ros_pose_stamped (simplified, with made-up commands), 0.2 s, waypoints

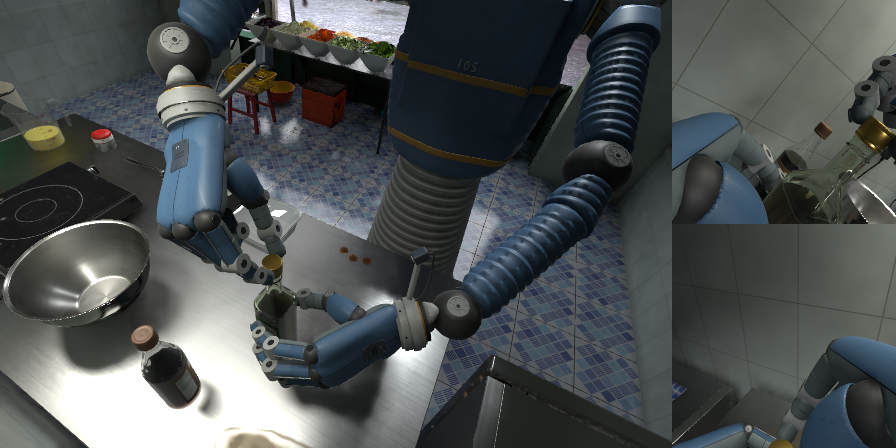R 922 -102 306, -14 51 -85, 97 25 -1, 11, tips 26 49 197, 29 101 200, 11 72 102, -19 69 90. L 920 -93 144, -7 -94 -34, -100 7 0, 55, tips 27 -36 197, 37 -117 200, 7 -117 199, -22 -116 194. Camera 1167 118 708, -64 -30 -71, -48 88 7
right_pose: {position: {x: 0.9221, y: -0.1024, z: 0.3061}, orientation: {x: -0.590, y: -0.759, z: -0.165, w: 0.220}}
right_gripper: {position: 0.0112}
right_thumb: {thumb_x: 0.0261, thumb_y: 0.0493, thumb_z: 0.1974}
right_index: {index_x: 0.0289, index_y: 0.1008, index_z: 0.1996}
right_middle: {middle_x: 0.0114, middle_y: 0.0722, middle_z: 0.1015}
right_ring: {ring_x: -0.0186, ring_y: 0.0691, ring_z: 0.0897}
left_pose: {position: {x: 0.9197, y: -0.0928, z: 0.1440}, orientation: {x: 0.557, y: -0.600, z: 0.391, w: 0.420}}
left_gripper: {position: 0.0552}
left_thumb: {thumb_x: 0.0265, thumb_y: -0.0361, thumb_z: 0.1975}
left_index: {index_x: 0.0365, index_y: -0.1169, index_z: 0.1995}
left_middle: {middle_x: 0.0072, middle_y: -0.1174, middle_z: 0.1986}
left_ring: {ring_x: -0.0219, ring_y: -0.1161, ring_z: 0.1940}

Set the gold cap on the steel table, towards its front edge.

right_pose: {position: {x: 0.9225, y: -0.1024, z: 0.3058}, orientation: {x: -0.590, y: -0.758, z: -0.166, w: 0.220}}
right_gripper: {position: 0.0000}
right_thumb: {thumb_x: 0.0291, thumb_y: 0.0673, thumb_z: 0.1924}
right_index: {index_x: 0.0315, index_y: 0.0834, index_z: 0.1945}
right_middle: {middle_x: 0.0114, middle_y: 0.0716, middle_z: 0.1019}
right_ring: {ring_x: -0.0186, ring_y: 0.0684, ring_z: 0.0900}
left_pose: {position: {x: 0.9201, y: -0.0924, z: 0.1442}, orientation: {x: 0.558, y: -0.600, z: 0.390, w: 0.419}}
left_gripper: {position: 0.0405}
left_thumb: {thumb_x: 0.0290, thumb_y: -0.0662, thumb_z: 0.1899}
left_index: {index_x: 0.0364, index_y: -0.0984, index_z: 0.1956}
left_middle: {middle_x: 0.0074, middle_y: -0.1083, middle_z: 0.1965}
left_ring: {ring_x: -0.0217, ring_y: -0.1127, ring_z: 0.1928}
